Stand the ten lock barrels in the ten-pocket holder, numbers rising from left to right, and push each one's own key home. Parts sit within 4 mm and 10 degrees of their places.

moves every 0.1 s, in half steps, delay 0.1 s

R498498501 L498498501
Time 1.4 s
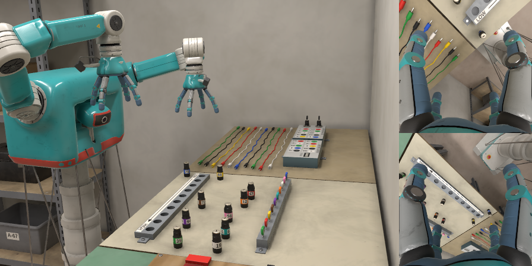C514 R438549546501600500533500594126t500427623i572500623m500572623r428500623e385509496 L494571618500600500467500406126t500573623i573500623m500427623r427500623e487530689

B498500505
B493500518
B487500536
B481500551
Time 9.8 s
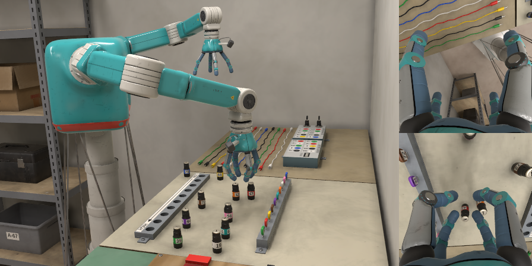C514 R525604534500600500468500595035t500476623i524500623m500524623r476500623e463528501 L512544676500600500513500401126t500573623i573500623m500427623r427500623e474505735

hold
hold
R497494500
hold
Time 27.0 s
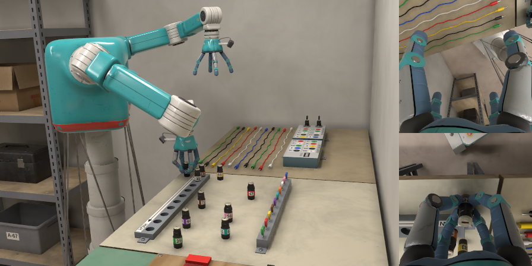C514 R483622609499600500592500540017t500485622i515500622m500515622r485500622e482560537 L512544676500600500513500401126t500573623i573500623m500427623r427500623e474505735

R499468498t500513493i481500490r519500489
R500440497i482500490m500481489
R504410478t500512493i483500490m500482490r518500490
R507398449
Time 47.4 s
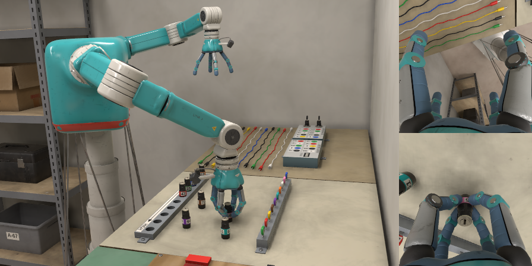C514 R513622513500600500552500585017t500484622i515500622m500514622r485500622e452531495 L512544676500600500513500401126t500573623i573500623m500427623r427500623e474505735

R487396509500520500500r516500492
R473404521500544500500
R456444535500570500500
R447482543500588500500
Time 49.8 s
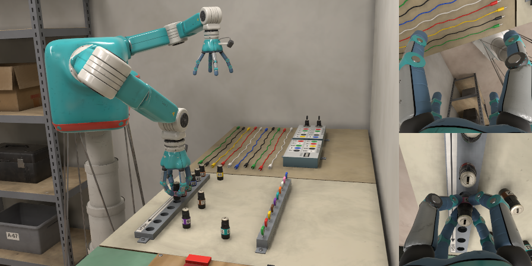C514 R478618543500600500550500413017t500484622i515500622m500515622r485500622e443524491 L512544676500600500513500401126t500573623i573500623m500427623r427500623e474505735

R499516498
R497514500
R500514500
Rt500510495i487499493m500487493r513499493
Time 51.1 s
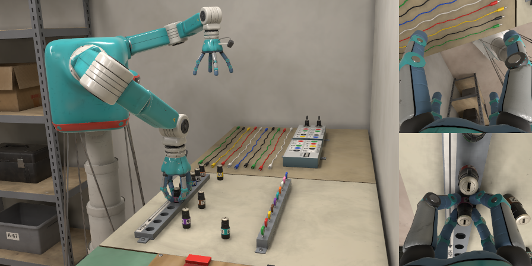C514 R478621542500600500551500414022t500481622i517500622m500517623r482500623e444528492 L512544676500600500513500401126t500573623i573500623m500427623r427500623e474505735

R497490500m500507500
R497482500m500506500
R499462498t500498501i503500501
R503442495500502500500t500503501i498500501m500498501r503500501
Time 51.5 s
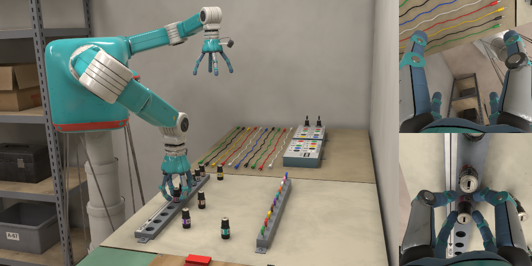C514 R478620543500600500551500414036t500475622i524500622m500524623r475500623e444526491 L512544676500600500513500401126t500573623i573500623m500427623r427500623e474505735

R521434466500506500500t500503500i495500499m500495499r505500499
R539438432500510500500t500512495i482500493m500482493r518500493
R555462402500514500500t500503499i495500499m500496499r505500499
R566488387500516497500t500508497i490500496m500490496r511500496
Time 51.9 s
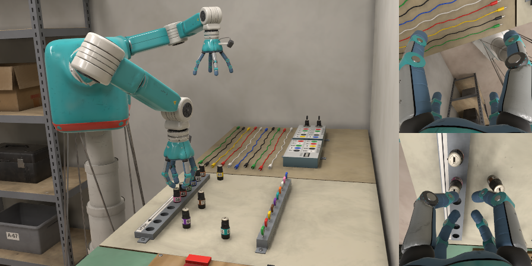C514 R482607535499600500548500412026t500479622i519500621m500519621r481500621e439515491 L512544676500600500513500401126t500573623i573500623m500427623r427500623e474505735

R571500380499518498500t500495502i508500503m500508503r492500503
R571502378500518500500t500495502i508500503m500507503
R571502380500516500500
R567502384499516498500
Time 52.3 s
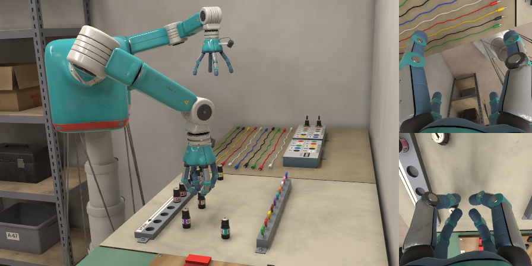C514 R497606510500600501536501407025t500480622i518500622m500519622r482500622e439513491 L512544676500600500513500401126t500573623i573500623m500427623r427500623e474505735

R552508410499512498500
R533514440499508498500
R516510470
R504502489499502498500
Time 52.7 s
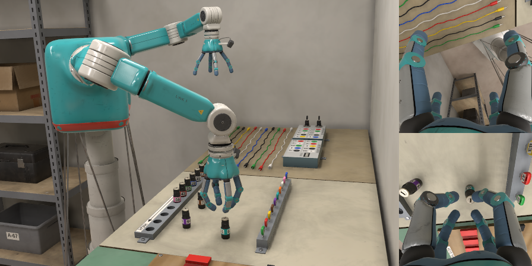C514 R508609491500600501527501404030t500478623i522500623m500522623r478500623e444521492 L512544676500600500513500401126t500573623i573500623m500427623r427500623e474505735

hold
hold
R497524500
R497550500t500503500i496500500m500496500r503500500
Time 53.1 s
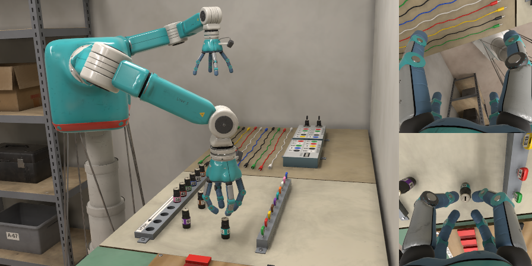C514 R509609490500600501527500404030t500478623i522500623m500522623r478500623e444522492 L512544676500600500513500401126t500573623i573500623m500427623r427500623e474505735

R497562500t500504500i495500500r504500500
R499556498t500504500i495500500m500495500r504500500e517534507
R499534498t500504500i496500500r504500500e514516507
Rt500503499i495500498m500495498r504500498e505504503
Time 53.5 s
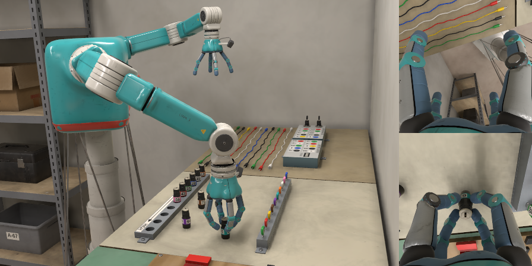C514 R509621490500600501526501404023t500481623i518500623m500518623r481500623e447529493 L512544676500600500513500401126t500573623i573500623m500427623r427500623e474506735

Rt500509496i486500493m500486493r514500494
Rt500514493i479500488m500479488r520500489
R498492501t500513493m500481489
R498470501m500482490
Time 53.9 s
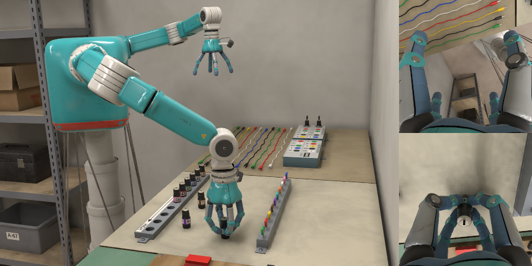C514 R509623490500600501526500404017t500484622i515500622m500515622r484500622e448529493 L512544676500600500513500401126t500573623i573500623m500427623r427500623e474505735

R498440501500498500500i482500490
R492408507500484500500
R485392516500466500500
R475422529500438500500
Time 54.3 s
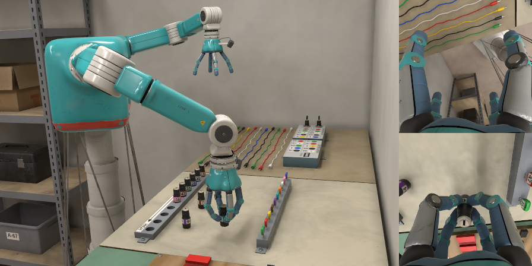C514 R509612490500600500531500405017t500484622i514500622m500514622r484500622e445522492 L512544676500600501513501401126t500573623i573500623m500427623r427500623e474505735

R467466539501416502500
R464494541501406502500
R464498541501402502500
R463498543501402502500
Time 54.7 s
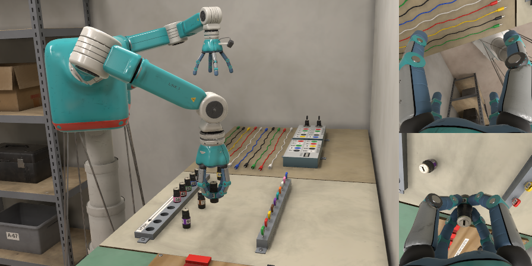C514 R503602498500600500577500436017t500484622i514500622m500514622r484500622e439513491 L512544676500600501513501401126t500573623i573500623m500427623r427500623e474505735

R463496543501404502500
R462498541501404502500
R463498543503402500500
R463498543503402500500
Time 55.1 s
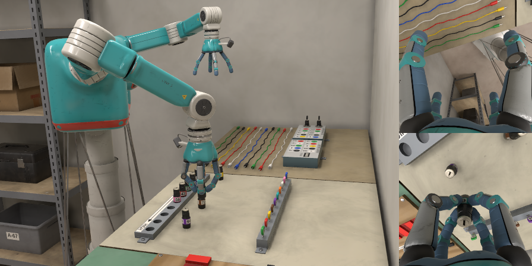C514 R495602507500600500600500503017t500484622i514500622m500514622r484500622e436509491 L512544676500600500513500401126t500573623i573500623m500427623r427500623e474505735

R463498543500404500500
R463496543500404500500
R463496543501404502500
R463498543501402502500
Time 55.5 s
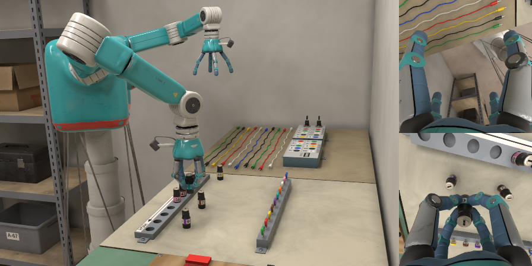C514 R487602516500600500574500568017t500484622i514500622m500514622r484500622e433505491 L512544676500600500513500401126t500573623i573500623m500427623r427500623e474505735

R464498541503402500500
R464498541503402500500
R464500541500404500500
R465520539500412500500
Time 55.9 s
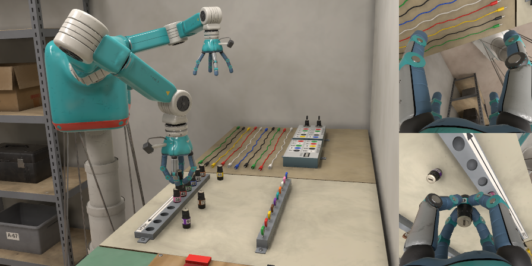C514 R480602525500600500510500600017t500484622i514500622m500514622r484500622e432504491 L512544676500600500513500401126t500573623i573500623m500427623r427500623e474505735

R471542533501424502500
R482556519501452502500
R491558508
R497536503e511528498
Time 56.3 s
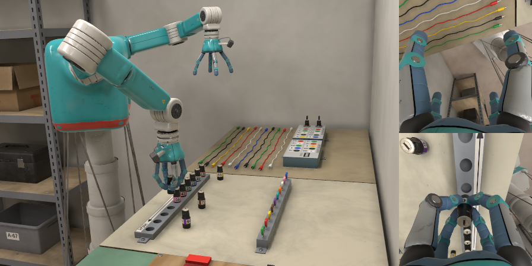C514 R474610532499600500458500591017t500484622i514500622m500514622r484500622e434511490 L512544676500600500513500401126t500573623i573500623m500427623r427500623e474505735

R499510498500500500500e507506502
hold
hold
R497512500
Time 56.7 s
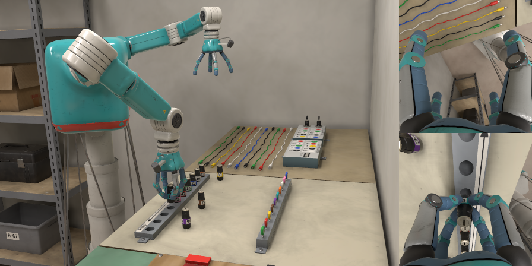C514 R474615532499600500456500590017t500484622i514500622m500514622r484500622e436515490 L512544676500600500513500401126t500573623i573500623m500427623r427500623e474505735

R496524498499502498500
R496524498t500513493i483499490m499483491r518499490
R499518498
R499514498i483499490m499483491r518499490
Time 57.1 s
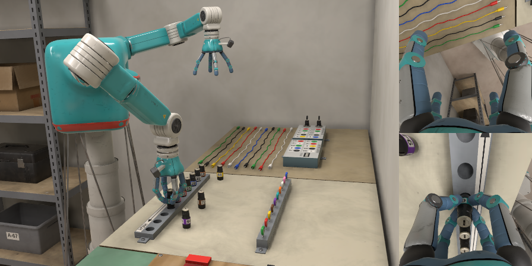C514 R473619531500600500457500590017t500484622i514500622m500515622r484500622e437518490 L512544676500600500513500401126t500573623i573500623m500427623r427500623e474505735

R497512500i483499490r518499490
R498508501i483499491m499483491r518499491
Ri483499491m499483491r518499490
Ri483499490m499483490r518499490
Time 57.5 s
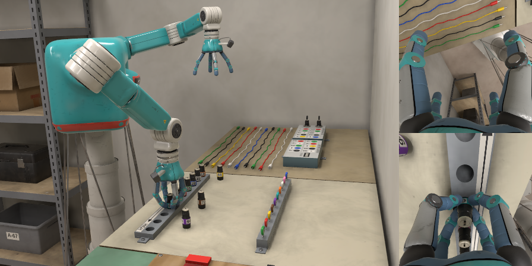C514 R473622532500600500457500590017t500485622i514500622m500515622r484500622e437520490 L512544676500600500513500401126t500573623i573500623m500427623r427500623e474505735

Ri482499490m499483490r518499490
Rt500510495i486499493m499487493r514499493
R499498498t500503498i495500498m500495498r505500498
Rt500499500i501500500m500501500r499500500
Rt500498500i502500500m500502500r498500500
Rt500497500i503500500m500503500r497500500
Rt500496500i504500500m500504500r496500500
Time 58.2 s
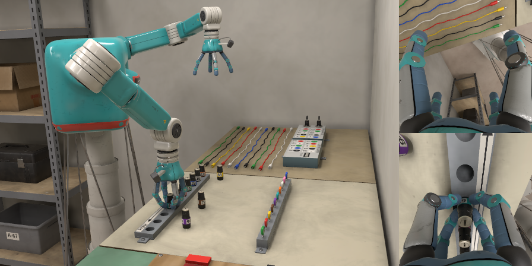C514 R473622531500600500457500590021t500482622i517500623m500517622r482500622e437520490 L512544676500600500513500401126t500573623i573500623m500427623r427500623e474505735

R500496500t500493500i508500500m500508500r493500500
R500490500t500494501m500507501r494500501
R500480500i506500501
R498460501m500503501
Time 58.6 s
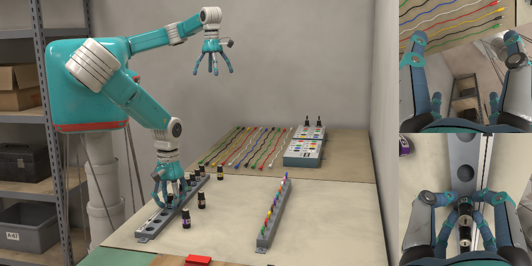C514 R474621531500600499457501590035t500475623i524500622m500524623r476500622e437520490 L512544676500600500513500401126t500573623i573500623m500427623r427500623e474505735

R501440502500506500500t500503500i498500500m500498500r502500500
R518432506500530500500t500506498i492500497m500492497r508500497
R537438513500556500500t500502500i497500500m500497500r502500500
R554464517500580500500t500505498i492500497m500492497r508500497
